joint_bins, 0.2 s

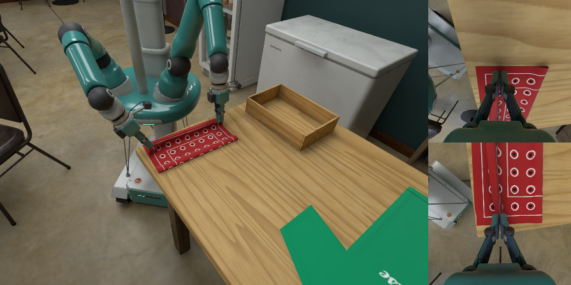R joints -33 58 71 13 56 -107, 483 184 840, -17 44 -88, 73 65 18, 2. L joints 38 -5 134 -28 35 -66, 274 421 838, 8 7 -99, 74 66 10, 2. Torso joints 432. Camera 1106 508 1470, -73 -9 -68, -15 99 3

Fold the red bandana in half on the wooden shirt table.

128 128 127 129 127 127 12 127 127 127 128 129 128 0 128
